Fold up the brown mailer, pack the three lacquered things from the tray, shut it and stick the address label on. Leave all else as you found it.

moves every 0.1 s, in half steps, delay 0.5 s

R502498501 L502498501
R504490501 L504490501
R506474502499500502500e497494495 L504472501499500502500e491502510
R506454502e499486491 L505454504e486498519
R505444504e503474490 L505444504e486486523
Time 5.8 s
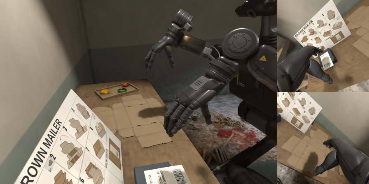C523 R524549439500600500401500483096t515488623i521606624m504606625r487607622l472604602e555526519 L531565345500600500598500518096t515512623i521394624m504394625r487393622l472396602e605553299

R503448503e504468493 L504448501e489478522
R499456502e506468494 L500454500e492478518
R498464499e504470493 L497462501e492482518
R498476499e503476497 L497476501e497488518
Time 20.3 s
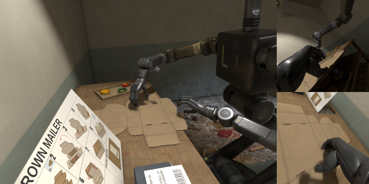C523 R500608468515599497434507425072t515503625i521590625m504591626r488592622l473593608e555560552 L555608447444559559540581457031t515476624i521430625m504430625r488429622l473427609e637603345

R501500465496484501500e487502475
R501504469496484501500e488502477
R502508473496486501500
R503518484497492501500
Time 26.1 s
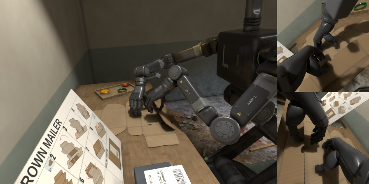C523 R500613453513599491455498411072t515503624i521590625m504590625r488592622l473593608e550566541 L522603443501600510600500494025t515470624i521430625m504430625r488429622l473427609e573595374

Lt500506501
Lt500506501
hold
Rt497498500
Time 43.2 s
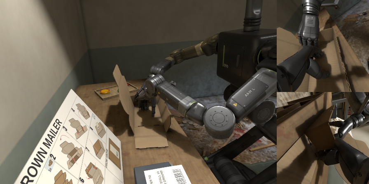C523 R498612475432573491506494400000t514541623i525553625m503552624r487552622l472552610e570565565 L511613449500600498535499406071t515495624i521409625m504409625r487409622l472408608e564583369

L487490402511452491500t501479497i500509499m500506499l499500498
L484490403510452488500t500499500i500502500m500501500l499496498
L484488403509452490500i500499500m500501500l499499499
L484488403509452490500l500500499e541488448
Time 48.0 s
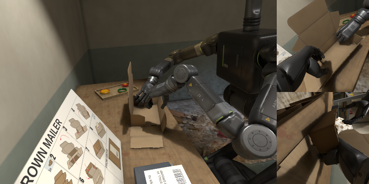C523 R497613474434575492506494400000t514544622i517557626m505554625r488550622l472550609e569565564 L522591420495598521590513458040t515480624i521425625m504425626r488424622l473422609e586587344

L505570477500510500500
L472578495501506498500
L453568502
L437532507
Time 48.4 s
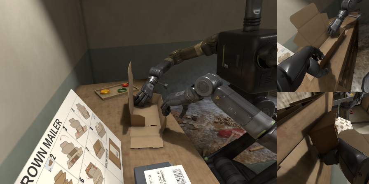C523 R497613474434575492506494400000t514544622i517557626m505554625r488550622l472550609e569565564 L540595406496597524580517442041t515481624i521425625m504425625r488424622l473422609e609580326

L426496515
L430476535
L443476554
L464482568m500499500
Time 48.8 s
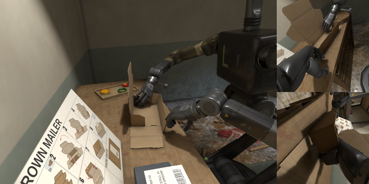C523 R497613474434575492506494400000t514544622i517556626m505554625r488550622l472550609e569565564 L536611403498597525576518438041t515481624i521425625m504425625r488424622l473422609e614583327

L482490572t500496500i500502500m500503500r500503500l500503500
L495498561t500494500i501504500m500505500r500505500l500505500
L503504543i501504500m500505500r500505500l500505500
L506508533t500496500i501504500m500505500r500505500l500505500
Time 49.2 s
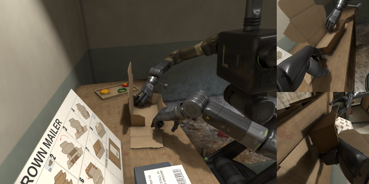C523 R497613474434575492506494400000t514544622i517556626m505554625r488550622l472550609e569565564 L524607411498597524576518438041t515481624i521426625m504425625r488424622l473422609e601587335

L507510532t500496500i500504500m500505500r500505500l500505500
L507510532498500499500t500496500i500499500m500505500r500505500l500505500
L504508533497500497500t500496500m500505500r500505500l500505500
L497506529494500492500t500496500m500505500r500505500l500505500
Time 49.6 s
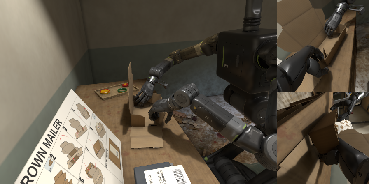C523 R497613474434575492506494400000t514544622i517557626m505554625r488550622l472550609e569565564 L523606421497597524576517438031t515476624i521430625m504429625r488429622l472427609e594591342

L492504525493500489500t500496500m500505500r500505500l500505500
L493502515493500489500t500496500i500499500m500505500r500505500l500505500
L494502506494500492500t500496500m500505500r500505500l500505500
L496500501495500494500t500496500m500505500r500506500l500505500
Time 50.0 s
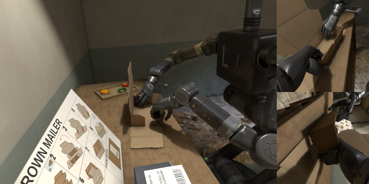C523 R497613474434575492506494400000t514544622i517557626m505554625r488550622l472550609e569565564 L525608428498597523577516438023t515471624i521430625m504436625r488436622l472434609e592593346

L494500500495500494500t500501500m500505500r500506500l500505500
R500536506501500509500 L494500500495500494500t500493498i500503500m500502499r500498500l500498500
R500538506502500513500 L493500502495500494500t502478492i500511498m500506497
R502538507501500517500 Lt503466484i500517496m501509495
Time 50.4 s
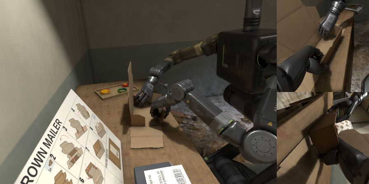C523 R497613474434575492506494400000t514544622i517557626m505554625r488550622l472550609e569565564 L524608430504598519578509438016t515467625i521429625m504442625r488441622l472440609e586593350

R503538505500500519500 L496502501t503467483i500518494m501511494
Lt502470485i500519494m501513493
R505540504501502517500
Lt500471486
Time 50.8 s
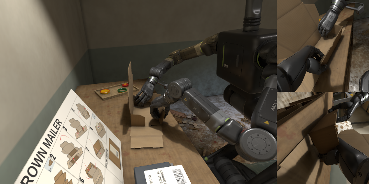C523 R497613474433574492506494400000t514544622i518557626m505554625r488550622l472550609e570565564 L524608430507598516578505437012t516463624i521430625m504443626r488443622l472440609e584592351

hold
R506542502
L497500501500500500500
Lt499472486
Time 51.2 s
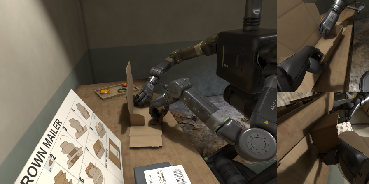C523 R496613475430571493507497400000t516545622i518557626m505554625r488550622l472550609e570565565 L523608430506598516578505438007t518460623i521431625m503444625r488441622l472439609e584592351

hold
hold
Lt498483493i500511497m501508497
Lt500497499i500502500m500501500
Lt500501500i500499500m500499500r500499500l500499500
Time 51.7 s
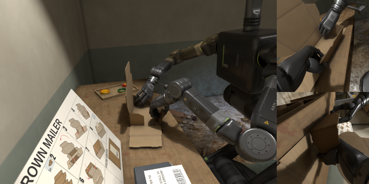C523 R496613475430571493507497400000t516545622i517557626m505554625r488550622l472550609e570565565 L523608430505598517579507439007t518459623i521431625m503444625r488441622l472439609e585592351

Lt500501500i500498500m500498500r500498500l500498500
Lt500501500i500498500m500497500r500497500l500497500
Lt500501500i500497500m500497500r500497500l500497500
Lt499511500i500492500m500490500r500490500l500491500
Lt497521501i500485500m500486500r500487500l500489500
Lt497523500i501478499m501482500r500484500l499484500
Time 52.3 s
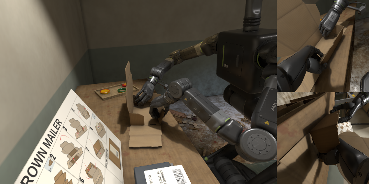C523 R497613475430571493506497400000t516545622i517557626m505554625r488550622l472550609e570565565 L523608430505598517579506438011t518462623i520429625m503443625r488440622l472438609e585592351

Lt498518500i501477498m501484500r500488500l500484500
Lt499510500i501490499m501488500r500490500l501489500
Li500502501m500492500
Li500508502m500495500
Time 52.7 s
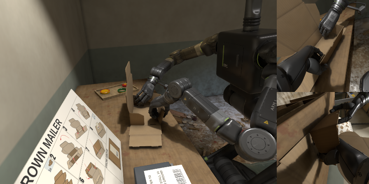C523 R497613475430571493506496400000t516545622i517557626m505554625r488550622l472550609e570566565 L523608430506598516578506438031t517473624i520420625m503433625r487430622l472429609e584592351

Li500508501
L500492500i500506500m501500500
L505474497503502503500i500505500m500502500
L506452495506504506500i500504500
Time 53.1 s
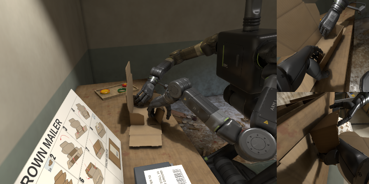C523 R497613475430571493506496400000t516545622i517557626m505554625r488550622l472550609e570566565 L523608430506598516578506438067t515491624i521403624m504415625r487416622l472413610e584592351

L504430493506502506500i500504500m500502500
L499424477
L491436443499500497500
L484454411496500492500
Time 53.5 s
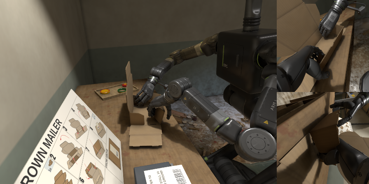C523 R497613475430571493506496400000t516545622i517557626m505554625r488550622l472550609e570566565 L524604430505598518578508438063t515491624i521412625m504414625r487415622l472413610e584591351

L482464396497498491500
L486474397506494487500
L496488406522486484500
R504540501 L505506418536480480500
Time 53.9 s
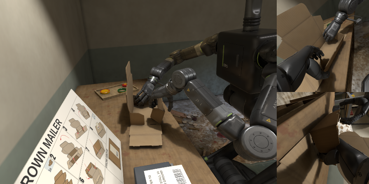C523 R497613475430571493507496400000t516545622i517557626m505554625r488550622l472550609e570566565 L524591422504598519577509437061t515491624i521415625m504415625r487415622l472413610e582586346

R505532504 L510516428543476478500
R505524504494502511500 L512520437543474476500
R503522503486502512500 L514520443543474476500
R503520505481502515500 L516522442545474478500
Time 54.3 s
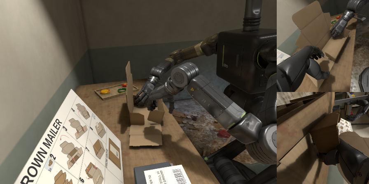C523 R497613475430571493507496400000t516545622i517557626m505554625r488550622l472550609e570565565 L522586405510596525581507441061t515491624i521416625m504415625r487415622l472413610e589580336

R501518509481500513500 L517526438544474480500
R502516507479500512500 L514534429537478482500
R502514507479502512500 L507544418523488488500
R500514508482502511500 L502544425510494495500
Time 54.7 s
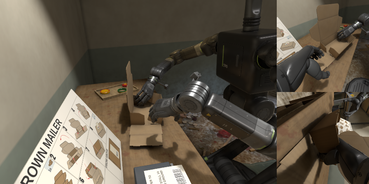C523 R497612474431571489506491401000t516545622i517557626m505554625r488550622l472550609e571566565 L526590391518579559592508461061t515491624i521416625m504415625r487415622l473413610e605583329

R498514508 L501528458
hold
L499502502
hold
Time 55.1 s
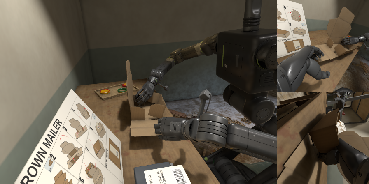C523 R497612475430569481506479402000t516545622i517557626m505554626r488551622l472551609e573564568 L528595378516563576597506475061t515491624i521416625m504415625r487415622l472413610e618586329

L499500502
L489508513501506498500
L478516531500510500500
L480516544500510500500
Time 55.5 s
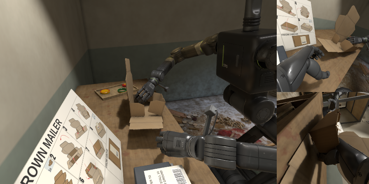C523 R498612475429567479506475403000t516545622i517557626m505554626r488551622l472551609e573562568 L528599373515562577597506476061t515491624i521416625m504415625r487415622l472413610e620587329

R497514503 L489506547
R496514501507502513500 L491500535492508506500
R494514500516502516500 L485500521483518514500
R492514500522502517500 L480500510478526516500
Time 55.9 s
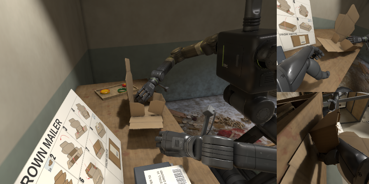C523 R497612475429567479506475403000t516545622i517557626m505554626r488551622l472551609e573562568 L526601377519562577596506472061t515491624i521416625m504415625r487415622l472413610e616588330

R490516499525502520500 L479500508476526518500
R490516499526504523500 L478494510475526519500
R490518499525504520500 L477490514477526520500
R491520501517504518500 L478480518477526520500
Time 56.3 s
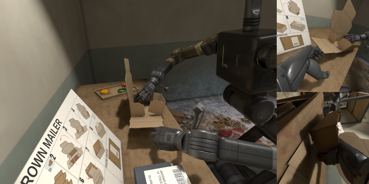C523 R497611475428567482506480402000t516545622i517557626m505554626r488550622l472550609e574565568 L524602382522567571593508465060t515491624i521416625m504415625r487415622l472413610e611589333

L479472521477526520500
R492522504t501527485r500497499 L480466525478526523500
L479466527480526523500
L480468529480524523500
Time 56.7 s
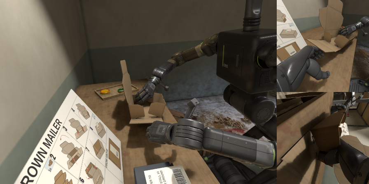C523 R496611475423563493507497400000t519546621i517557626m505553625r488548621l472550608e574570565 L520601384524580555584512446060t515491624i521416625m504415625r487415622l472413610e601586334

L480470531480524525500i500499500
L481474534480524525500
L481476534481524526500
L482478536481524526500
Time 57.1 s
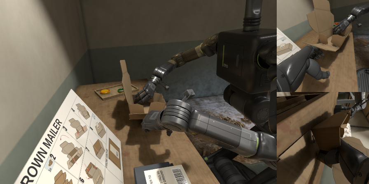C523 R496610474422562495507501400000t520546621i517557626m505553625r488547621l472550608e573571564 L516595387519591538570514430060t515491624i521416625m504415625r487415622l472413610e592583336

L482480536483524526500
L482484538483522528500
L481484540483522528500
L482486543485522529500
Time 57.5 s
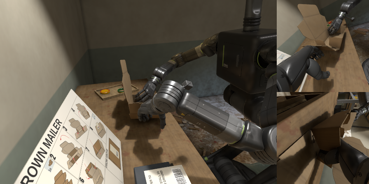C523 R496610474422562495506501400000t520546621i517557626m505553625r488547621l472550608e573571564 L512590393507597522554514417060t515491624i521416625m504415625r487415622l472413610e584580339

L482490543485524529500
L483494541487524529500m500499500
L483496541487522529500
L483498541487522529500
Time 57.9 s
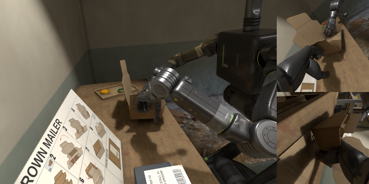C523 R496610474422562495506501400000t520546621i517557626m505553625r488547621l472550608e573571564 L508586400490599509538512408060t515491624i521415625m504416625r487415622l472413610e578578342

L482502543486522531500
L484510543488520532500
L487520548489520530500m500498500
L488546551493516523500i500498500
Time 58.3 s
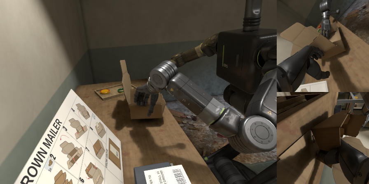C523 R496610474422562495507501400000t520546621i517557626m505553625r488547621l472550608e573571564 L503584410468595502517508402060t515491624i521415625m504416625r487415622l472413610e574577346

R493522502501500511500 L489570549496508511500i500492500m500495500
L492564539499504504500i501483502m500494501
Li501478502m500495501
Li502480500m500501500
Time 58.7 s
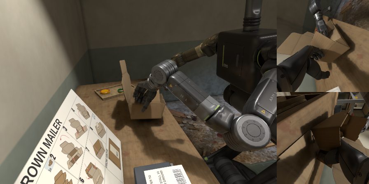C523 R496610475422562496506501400000t520546621i517557626m505553625r488547621l472550608e573571564 L500585417450587499504502400056t515491624i521422625m504419625r487415622l472413610e573579349

Li502479500
Li503479500
L501516504i504481499
Li504483499
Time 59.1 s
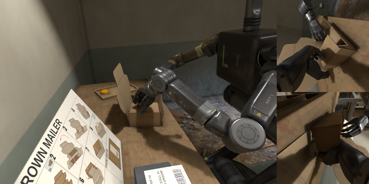C523 R496610475422563498505503400000t520545622i518556626m505553625r488550622l472551609e573572564 L498593423444583501500500400057t515491624i519425625m504413626r487415622l473413610e574583353

hold
Li505489499
hold
Li505491499
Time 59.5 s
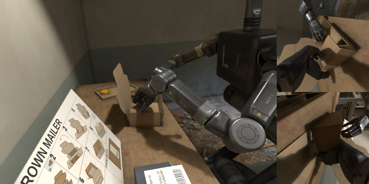C523 R496610475422563498505503400000t520545622i518556626m505553625r488550622l472551609e573572563 L498593423444583501500501400061t515491624i519415625m504415625r487415622l473413610e574583352

L503512499498492493500t500505500i506487498m500495500r500495500l500497499
L509504484497474489500t500511500i507480497m500490500r500489500l500492498
L514496475499456483500t500515500i507476495m500485500r500485499l500489496
L519496481502448482500t500514500i506480494m500486500r500486499l500489495
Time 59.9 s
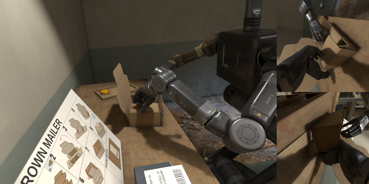C523 R496610475422563498505503400000t520545622i518556626m505553625r488550622l472551609e573572563 L498593423444583501500501400063t515491624i520411625m504415625r487415622l473413610e574584353

R497522503497498510500 L519500491503448482500i503492497l500492496
R497522503496498501500 L520502498505448483500i501500500r500496500
R499522502495498494500 L519502500507448483500t500501500i499507504
R499522502497498491500 L520500502507446485500i498510505
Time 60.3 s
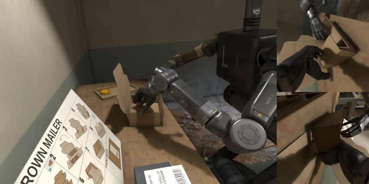C523 R496610475422563498505503400000t520545622i518556626m505553625r488550622l472551609e573572564 L500593421449586493515501401088t515502624i524393623m504405625r487404622l472405607e575584352

R499520502496498486500 L520500504508448488500i498512505
R501518503497498484500 L521502507509448490500i497512504
R501516503497498484500 L520504508511448493500i497510503e502526540
L522506511513448493500i497508502
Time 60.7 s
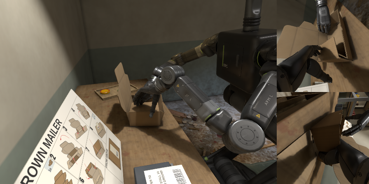C523 R496611475424565497505502400000t519545622i517556626m505553625r488550622l472551609e572571564 L505593419464592482550502413096t515510624i526386621m504396625r487396621l472398603e575586355

L521504513512448495500
L521504515512448495500i499505501
R500514500 L519506514513454500500
L516512509513468512500i501504501
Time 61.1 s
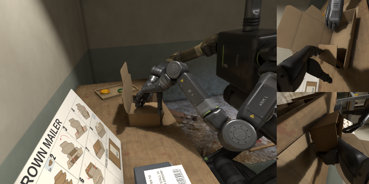C523 R497612475432573495506499400000t518545622i517556626m505553625r488549622l472550609e570568564 L511593421480595478581504442096t515510624i521398625m504396625r487395622l472397603e574590362

L513518506512478523500
Rt503529484i502478490 L509520505510484528500
L505518504509488526500t500494501i501506501m500504500r500505500l500501501
L499512502t500488501i501509500m500510500r500510500l500505503
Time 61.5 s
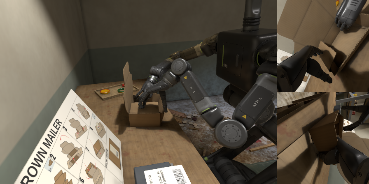C523 R497612475432573495506499400000t518545622i517556626m505553625r488549622l472550609e570568564 L514593424487597481595507470096t515510624i520401626m504396625r487395622l472397603e575595371

L496506501501500504500t500488500m500512500r500512500l500507504
L492502500500502500500t500497501i501501500m501500500r500504500
L492502500500502500500t501484502i500506501m500500501
L492500500t502469500i500514502m500504500
